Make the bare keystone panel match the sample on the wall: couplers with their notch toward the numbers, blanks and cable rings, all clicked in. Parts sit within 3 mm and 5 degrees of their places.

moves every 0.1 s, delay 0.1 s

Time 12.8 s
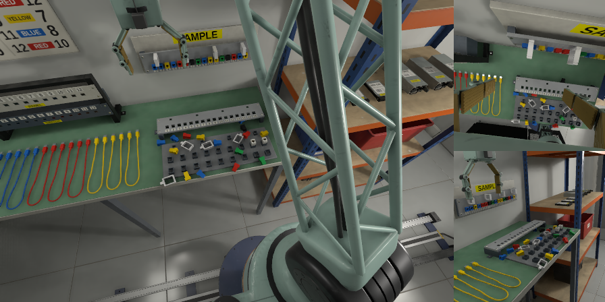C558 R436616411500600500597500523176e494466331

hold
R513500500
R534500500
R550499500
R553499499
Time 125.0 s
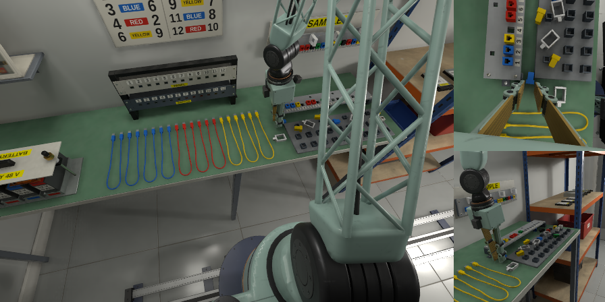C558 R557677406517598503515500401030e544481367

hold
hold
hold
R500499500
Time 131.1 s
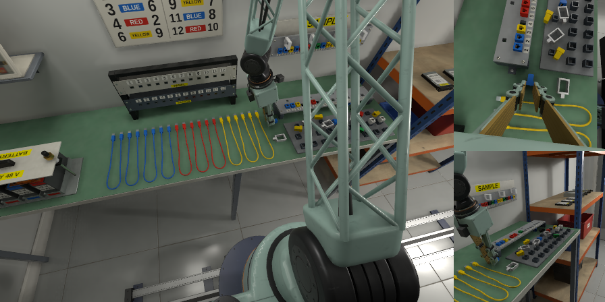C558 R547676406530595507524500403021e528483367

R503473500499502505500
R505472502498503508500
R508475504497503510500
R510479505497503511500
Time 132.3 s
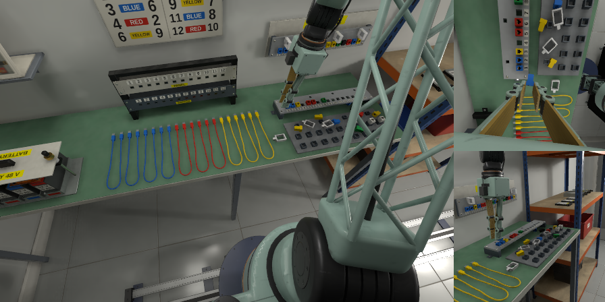C558 R562653413485599494510496401021e562470354

R522494510496503519500
R522494510497501520500
R522494510498501520500
R523494510499501520500
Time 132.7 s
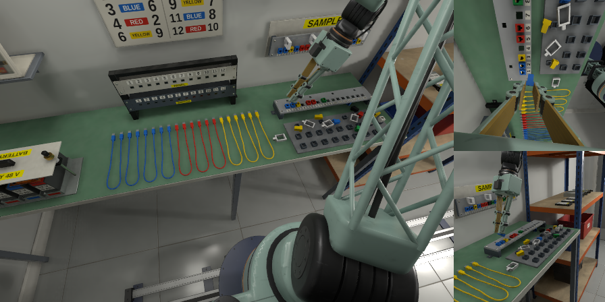C558 R572650418458590490509493401021e582478359

R523494510499500520500
R523494510499499520500
R524496510500498520500
R525501510501498520500
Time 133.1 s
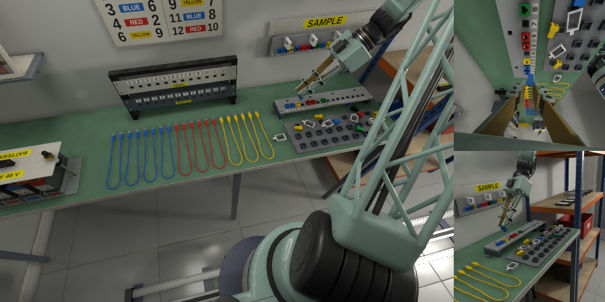C558 R581646423435575488512494401021e601490365

R525507510500497521500
R521515508500497520500
R515523506499497519500
R509528503499497517500
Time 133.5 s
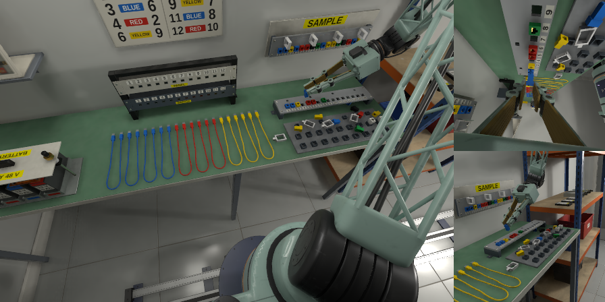C558 R591650428417554484518499402021e619511373

R504529501498497514500
R501523498498498509500
R499513498499499504500
hold
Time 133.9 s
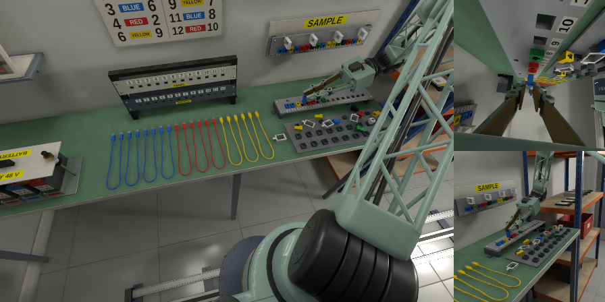C558 R593660428410538480522500402021e629535381

hold
hold
R499504500500500498500
R499506500500499498500
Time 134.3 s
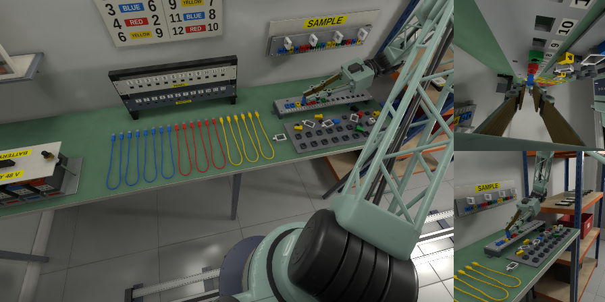C558 R593660428410539480522500402021e629536382

R499507499
R500507500
R500507500
R500507500
